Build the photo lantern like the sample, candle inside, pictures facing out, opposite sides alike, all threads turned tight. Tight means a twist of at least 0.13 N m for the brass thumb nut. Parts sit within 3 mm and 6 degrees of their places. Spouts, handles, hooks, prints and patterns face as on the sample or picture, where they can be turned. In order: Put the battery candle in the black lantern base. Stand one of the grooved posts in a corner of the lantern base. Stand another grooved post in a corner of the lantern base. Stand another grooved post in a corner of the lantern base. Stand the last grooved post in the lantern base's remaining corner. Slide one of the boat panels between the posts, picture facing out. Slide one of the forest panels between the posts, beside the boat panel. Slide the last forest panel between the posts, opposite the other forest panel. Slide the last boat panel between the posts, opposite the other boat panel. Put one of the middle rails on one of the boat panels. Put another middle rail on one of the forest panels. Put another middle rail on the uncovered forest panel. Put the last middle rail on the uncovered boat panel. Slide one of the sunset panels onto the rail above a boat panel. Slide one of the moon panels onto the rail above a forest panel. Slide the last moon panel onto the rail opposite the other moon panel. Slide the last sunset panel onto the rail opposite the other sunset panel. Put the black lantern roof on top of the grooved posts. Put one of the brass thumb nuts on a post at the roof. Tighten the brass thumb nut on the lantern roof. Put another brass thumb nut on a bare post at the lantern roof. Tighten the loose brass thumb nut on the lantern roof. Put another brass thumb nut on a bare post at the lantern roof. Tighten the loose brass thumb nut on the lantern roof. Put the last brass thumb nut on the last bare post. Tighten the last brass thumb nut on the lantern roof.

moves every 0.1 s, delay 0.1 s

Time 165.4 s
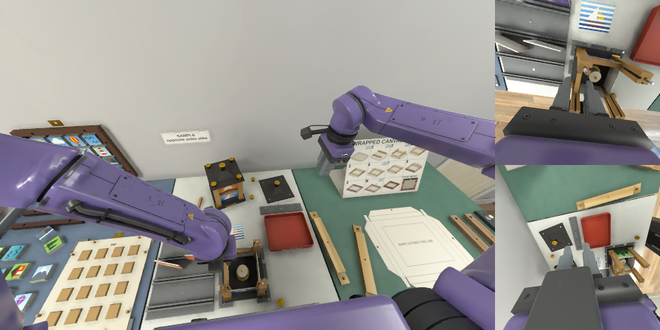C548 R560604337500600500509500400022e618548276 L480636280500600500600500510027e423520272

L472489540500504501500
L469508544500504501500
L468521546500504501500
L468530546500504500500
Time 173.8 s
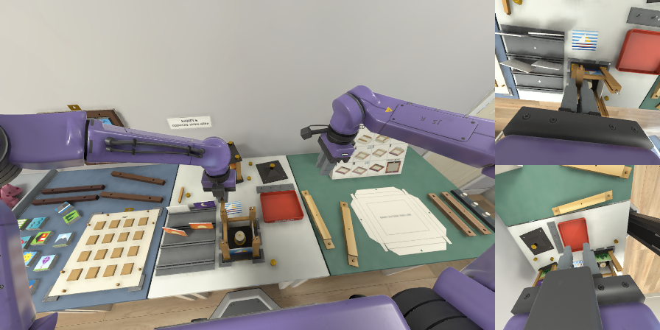C548 R560604337500600500509500400022e618548276 L481626322500600500600500503010e419531281

L553500468499495499500
L551502469499495499500
L542506474
L531510480500498500500
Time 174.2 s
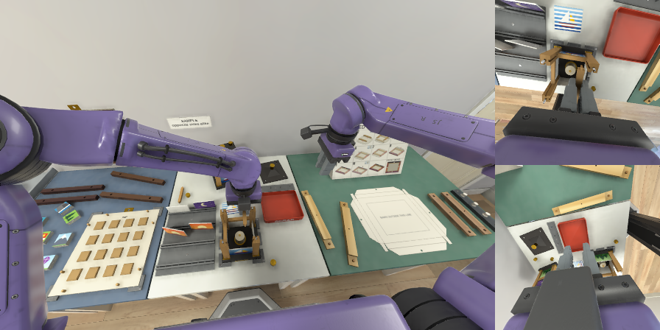C548 R560604337500600500509500400022e618548276 L499626311500600499600500509010e432528281

L518514489
L508516495
L502513499500499499500
L500510500
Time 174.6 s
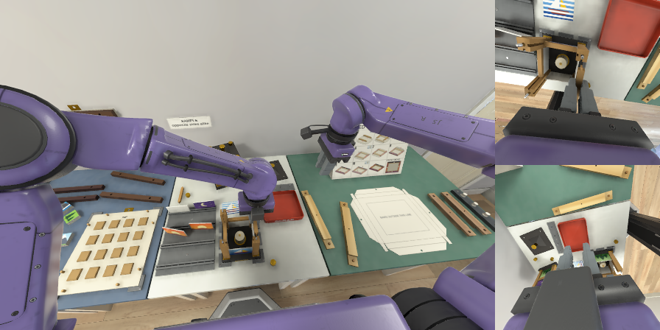C548 R560604337500600500509500400022e618548276 L505631307500600499600500510010e441528282

hold
hold
hold
hold
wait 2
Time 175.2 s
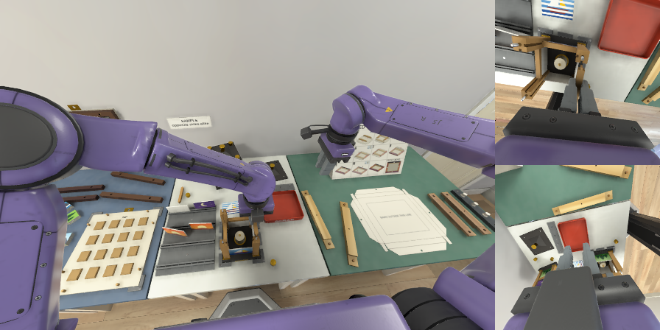C548 R560604337500600500509500400022e618548276 L506633307500600499599500511010e441529283

hold
L500501500499500500500
L500503500496500500500
L499505500493501499500
L499506501493501499500
L499507502
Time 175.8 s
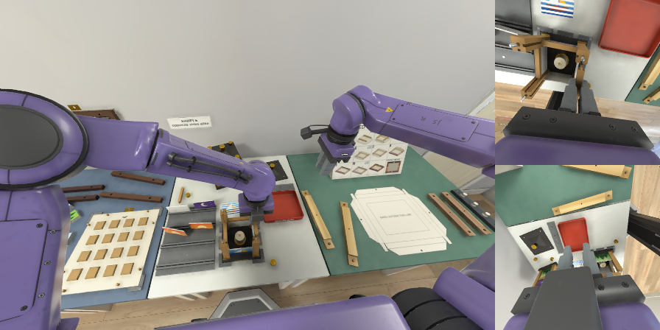C548 R560604337500600500509500400022e618548276 L506633307501600496599500510010e441531285

L499507502
L500507502
L500506502
L500505502
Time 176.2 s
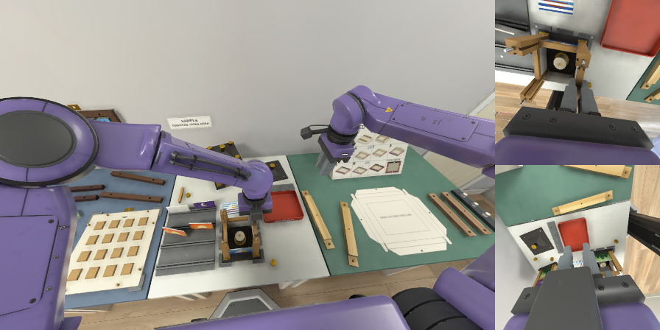C548 R560604337500600500509500400022e618548276 L505636308501600492600499510010e440534287

L500504501
L500503500
hold
hold
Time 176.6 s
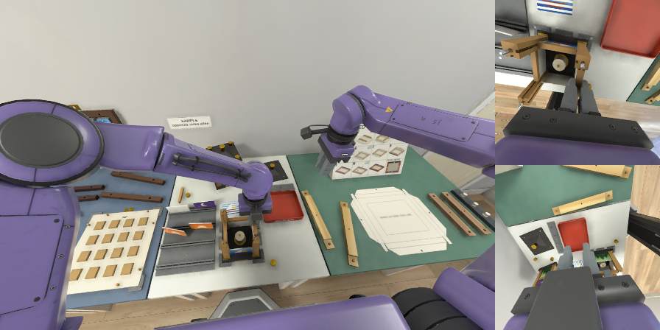C548 R560604337500600500509500400022e618548276 L505637308501600492600499510010e441535287

hold
L500502499501500500500
L500505499503500500500
L500514499505500501500
L500522499506500501500
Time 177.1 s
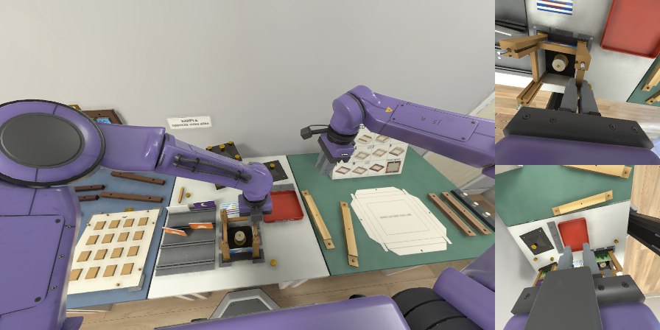C548 R560604337500600500509500400022e618548276 L506638308501600493600499510010e441534287

L500531499505500501500
L500535499504500500500
L500532500
L500526500
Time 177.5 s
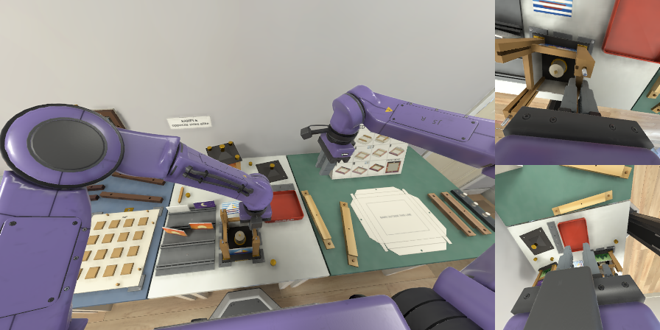C548 R560604337500600500509500400022e618548276 L505647308500600499600500510010e446536288

L500516500
L499510499
hold
hold
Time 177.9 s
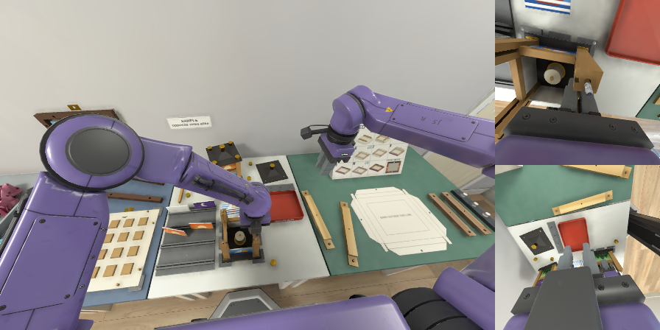C548 R560604337500600500509500400022e618548276 L506655308500600500600500510010e450539289

L500500500
hold
hold
L500500500500500500512
hold
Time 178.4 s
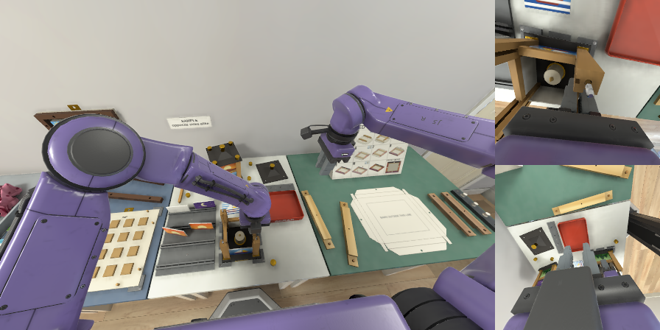C548 R560604337500600500509500400022e618548276 L505655308500600500600500510016e450540289

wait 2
L500497500
L500493500
L499483500
L496472501
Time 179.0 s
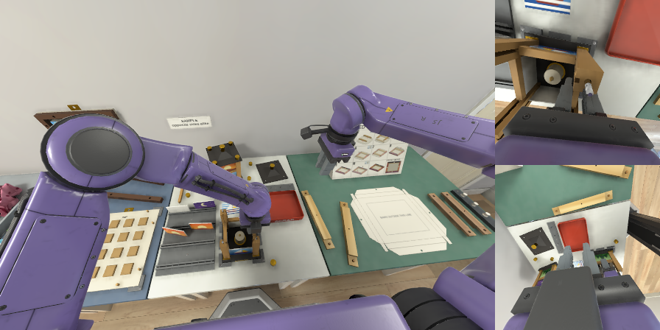C548 R560604337500600500509500400022e618548276 L505654308500600500600500510022e449539289

L491460504
L483453508
L474452513
L463458518
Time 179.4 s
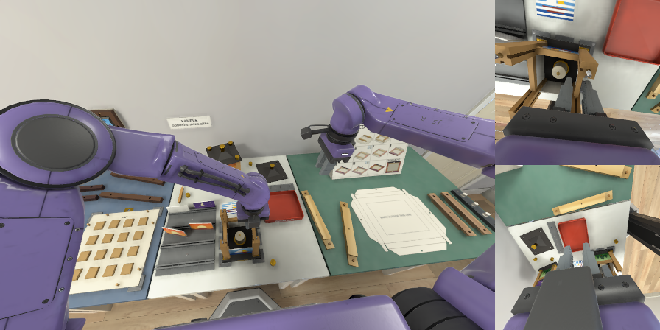C548 R560604337500600500509500400022e618548276 L503643309501600500600499510022e443533286

L454469523499501500500e452493491
L447481526e451500493
L442493529e454507496
L441504529500501501500e458511496
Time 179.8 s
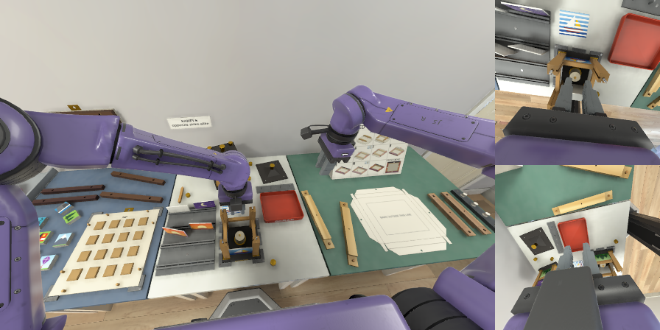C548 R560604337500600500509500400022e618548276 L489630316501600500600499509022e427529282

L441513529e463515499
L443520528
L444526528500501501500
L445530527
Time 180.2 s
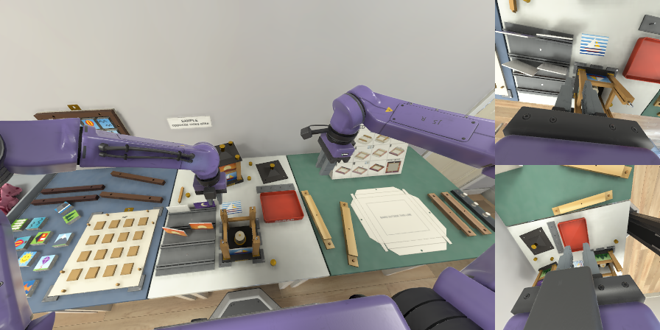C548 R560604337500600500509500400022e618548276 L469633326501600500600499508022e414534281

L445532527
L445532527501501500500
L445532527
L445531527501501500500
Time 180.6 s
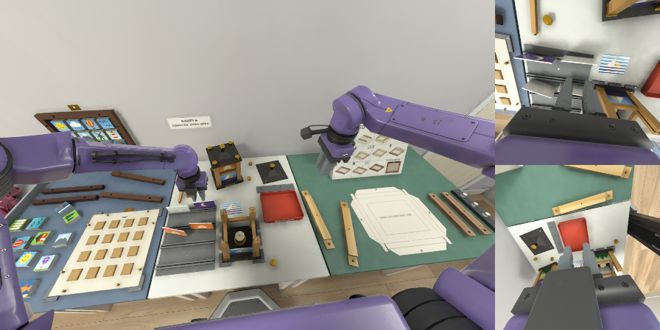C548 R560604337500600500509500400022e618548276 L450644335500600499600500507022e405542282

L445531527
L446531527
L448530526
L452528524500501500500
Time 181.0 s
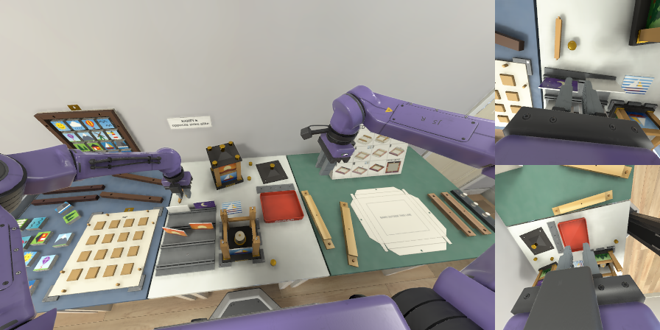C548 R560604337500600500509500400022e618548276 L432655344501600499600499506022e399552283

L461522519e493527503
L473516514e495520501
L485509508e497513501
L493504504501500501500
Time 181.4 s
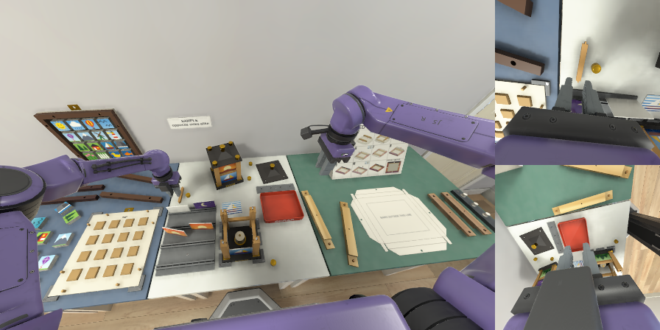C548 R560604337500600500509500400022e618548276 L417663351501600499600499505022e396562285

hold
hold
hold
hold
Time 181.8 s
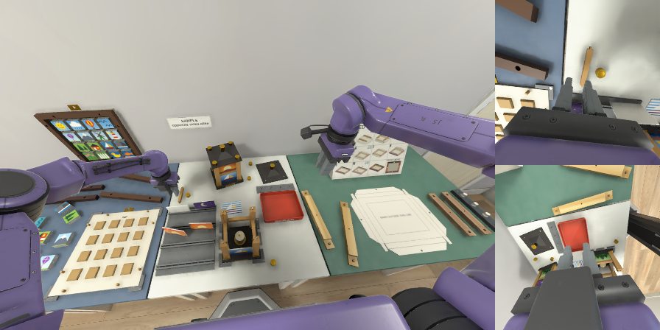C548 R560604337500600500509500400022e618548276 L415664352500600500600500505022e396563285

L502502503
L504505506
L506511512500499500500
L508515515
L507519516
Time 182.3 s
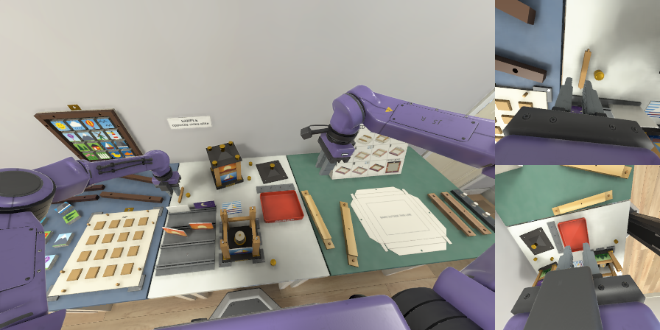C548 R560604337500600500509500400022e618548276 L416665354500600500600500505022e397565287

L506520513500499500500
L503519509
L502515504
L501511501
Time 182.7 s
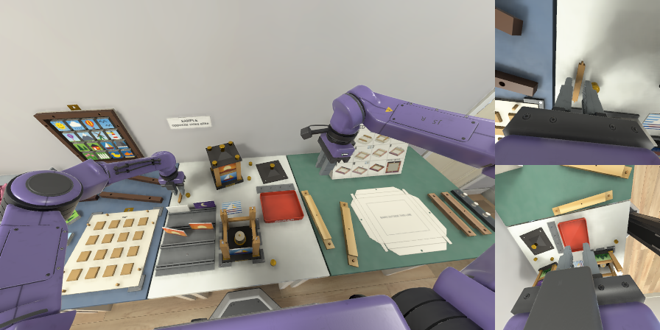C548 R560604337500600500509500400022e618548276 L418672359500600499600500507022e403571290

L500507500
hold
hold
hold
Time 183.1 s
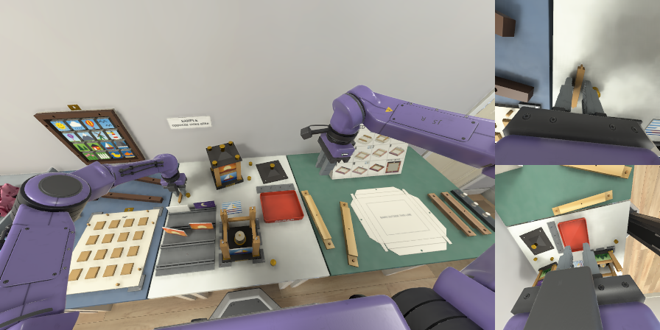C548 R560604337500600500509500400022e618548276 L418675359500600499600500507022e404574291

L500500500500500500478
hold
hold
hold
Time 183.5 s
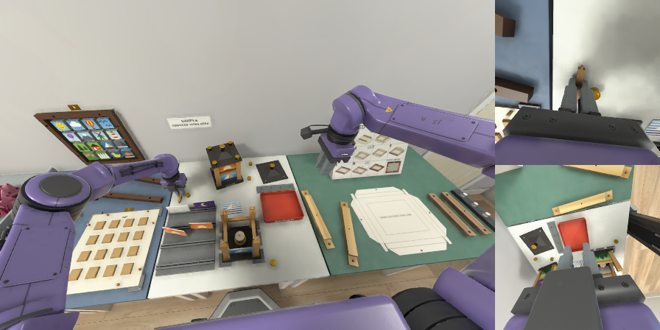C548 R560604337500600500509500400022e618548276 L418675359500600500600500507010e404574291

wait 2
L500495500
L501489499
L505478496500497500500
L510468490500494500500
L519458482500488500500
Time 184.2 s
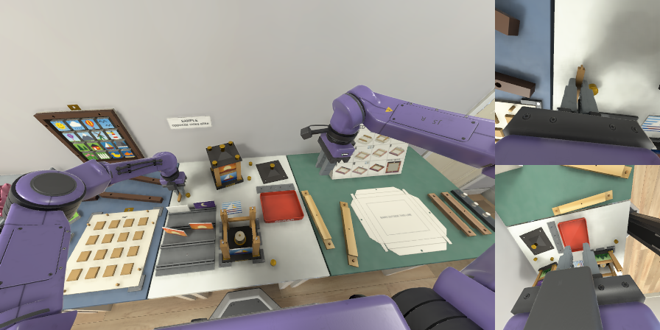C548 R560604337500600500509500400022e618548276 L419671359500600500600500508010e403571291

L527453474500483500500
L537452466500477500500e498449484
L543454461499473500500
L547458456499471500500
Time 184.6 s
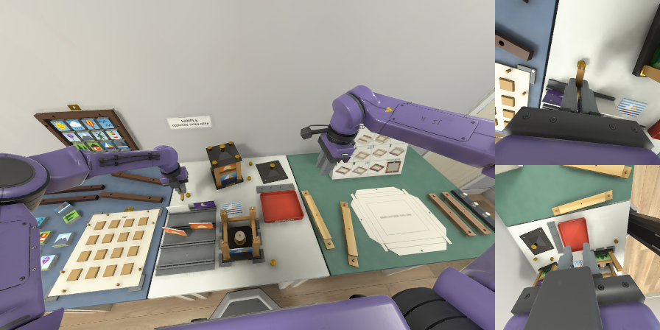C548 R560604337500600500509500400022e618548276 L429655350500600501596500529010e401556286

L549461455499470499500
L551464453499469499500
L551465453498468499500
L552466452498468500500
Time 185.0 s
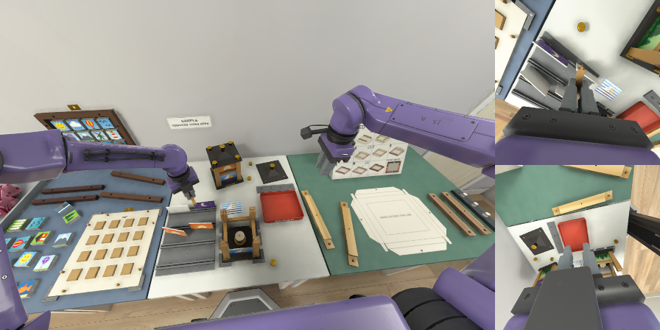C548 R560604337500600500509500400022e618548276 L445642335501600501580499560010e406538280

L552467452498467500500
L553471451499467500500
L554476450499466500500
L555482449499466500500
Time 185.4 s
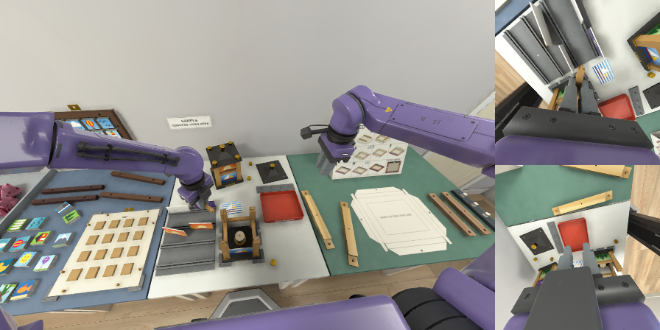C548 R560604337500600500509500400022e618548276 L463631319500600500552499586010e418523273

L556487449499465499500
L555492450499466499500
L552496452499468499500
L543503460499473500500
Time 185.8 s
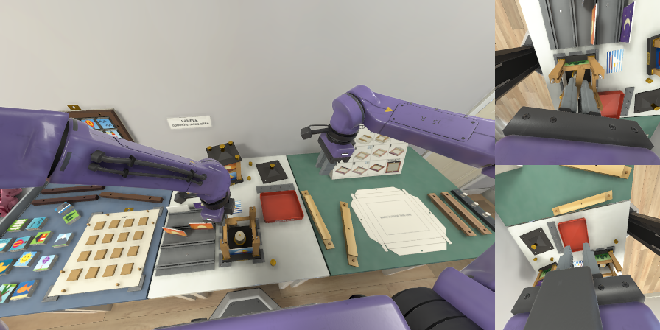C548 R560604337500600500509500400022e618548276 L482627302500600500514500599010e435513264

L533508469499479500500
L520513482499487499500e522502500
L511515491e511505508
L504514497500498499500e503506512
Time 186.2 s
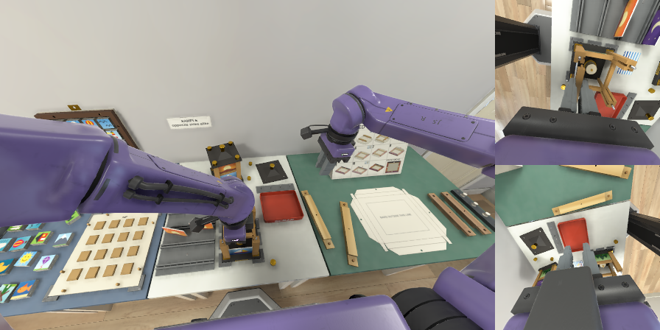C548 R560604337500600500509500400022e618548276 L492629293500600500491500600010e448511259

L501511499e500506510
hold
hold
hold
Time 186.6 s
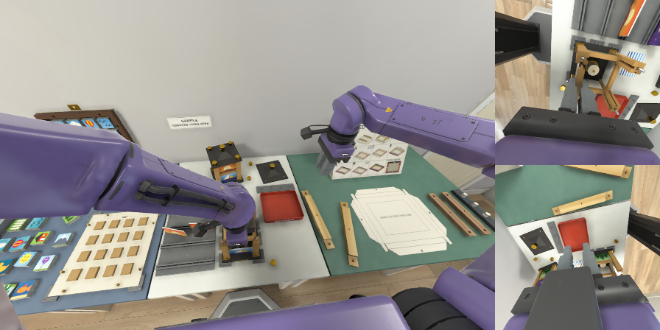C548 R560604337500600500509500400022e618548276 L493633292501600500490500599010e449513262

hold
hold
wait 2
L500501500500500498500
L501503500500500495500
